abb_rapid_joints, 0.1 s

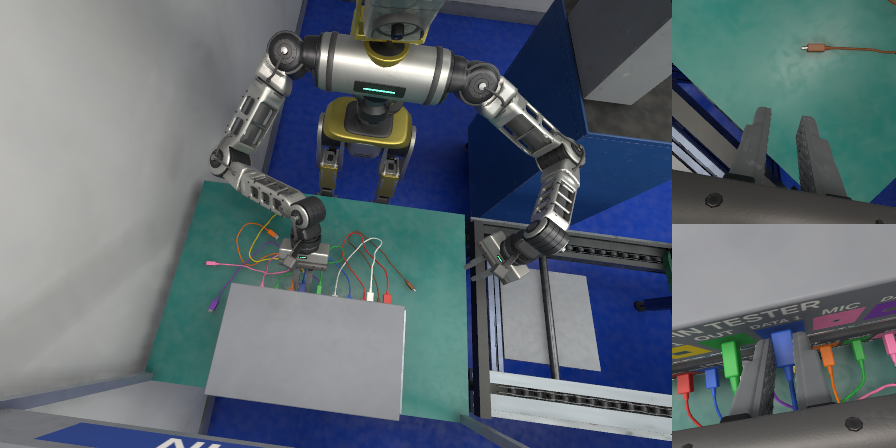R joints 54 28 -56 106 28 -90 55, 546 -114 188, 62 1 -78, 2 -100 0, 16. L joints 38 63 -29 106 82 -89 -26, 446 312 190, 19 -29 -94, -82 -57 0, 22. Torso joints 455. Base. Camera 665 -44 971, -35 -1 -94, -14 99 4
T_ROB_R: MoveAbsJ [53.6,28.4,-55.7,105.7,28.5,-90.0,55.0], vmax, fine, tool0;
T_ROB_R: g_MoveTo 15.7;
T_ROB_L: MoveAbsJ [38.1,63.4,-28.6,105.5,82.1,-89.1,-26.4], vmax, fine, tool0;
T_ROB_L: g_MoveTo 21.8;
Set_torso [455.4];
Set_base [0.0,0.0,0.0];

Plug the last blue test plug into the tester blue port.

T_ROB_R: MoveAbsJ [53.6,28.3,-55.8,106.1,28.5,-90.4,55.3], vmax, fine, tool0;
T_ROB_R: g_MoveTo 26.7;
T_ROB_L: MoveAbsJ [38.1,63.4,-28.7,105.5,82.1,-89.2,-26.4], vmax, fine, tool0;
Set_base [-0.3,0.0,0.0];
